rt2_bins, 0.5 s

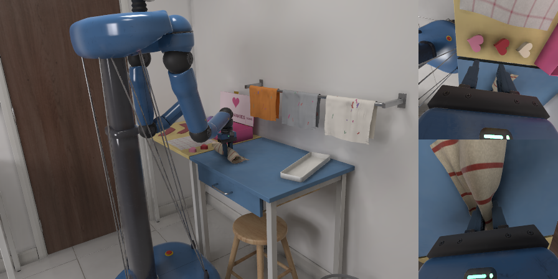R 460 48 808, 0 0 -100, -99 10 0, 21. L 389 236 897, 9 0 -100, 100 0 9, 40. Base. Camera -519 -1444 1431, 48 83 -29, 85 -52 -7

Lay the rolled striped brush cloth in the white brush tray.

0 128 128 131 128 128 128 220 128 128 128 128 128 128 145 128 128 128
